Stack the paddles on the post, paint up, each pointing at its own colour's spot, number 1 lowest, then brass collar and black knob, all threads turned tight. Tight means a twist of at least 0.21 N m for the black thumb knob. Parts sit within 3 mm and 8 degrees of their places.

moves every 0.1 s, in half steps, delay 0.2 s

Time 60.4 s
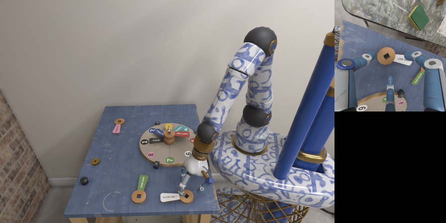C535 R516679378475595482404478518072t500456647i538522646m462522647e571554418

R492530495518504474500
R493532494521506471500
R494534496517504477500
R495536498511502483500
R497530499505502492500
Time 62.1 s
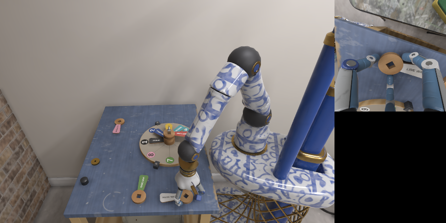C535 R514691378499600500402499520057t500466646i532518647m466519647e556564404

Rt500513495i482489493m519489493
Rt500521491i471483487m529483487
Rt500523490i470482485m531482485
Rt500522491m530483486
Ri471483486
Rm530484487
Ri471484486
hold
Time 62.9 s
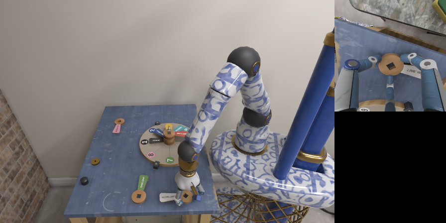C535 R514692377499600500402499520051t500470646i529517646m468518646e556564404

R503502501
R501484504
R498460511500496500500
R494442534500476500500
R489436557500454500500
R484444577499436498500
R481454586499424498500
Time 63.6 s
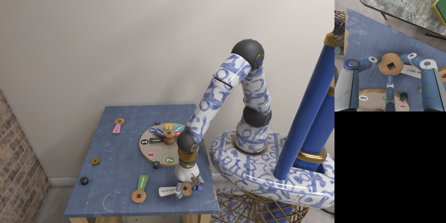C535 R513682383499600500400499507051t500470646i529517646m468518646e560561409

R482458590502418499500
R483462585503418501500
R482464584500416500500
R484468583502418499500
R484472583502418499500
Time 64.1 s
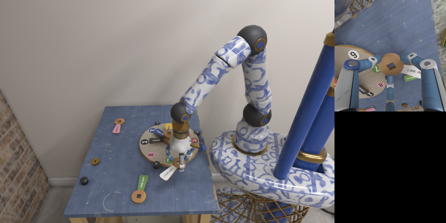C535 R509670406500600499421499439051t500470646i529517646m468518646e567555425

R483474581500418500500
R482478584500418500500
R482480588502416499500
R479482593503418501500
R481486597501420502500
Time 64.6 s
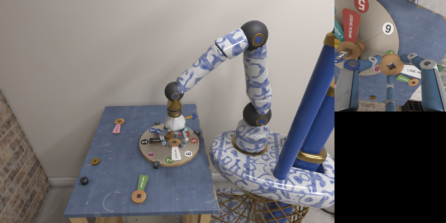C535 R504663429500600499487499401051t500470646i529517646m468518646e570553433

R482492590500432500500
R486496578502446499500i470484485m531484486
R488498560503462501500
R492498541501478502500
R495500521500490500500
